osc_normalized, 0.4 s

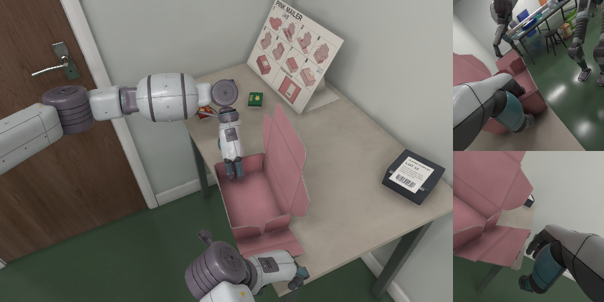R 631 -206 66, 6 -2 -100, 94 -34 6, 54, tips 21 21 153, 30 96 154, 5 96 154. L 796 156 22, -1 -4 -100, 42 91 -4, 11, tips 21 -44 153, 30 -75 154, 6 -76 154. Base. Camera 390 -424 864, 39 57 -72, 78 -62 -7

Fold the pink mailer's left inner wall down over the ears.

[0.003, 0.003, 0.006, 0.000, 0.000, 0.000, 0.08, 0.000, 0.000, 0.000, 0.000, 0.000, 0.000, 0.000, 0.000, 0.000, -0.003, 0.002, 0.005, 0.000, 0.000, 0.000, 0.82, 0.000, 0.000, 0.000, 0.000, 0.000, 0.000, 0.000, 0.000, 0.000, 0.000, 0.000, 0.000]
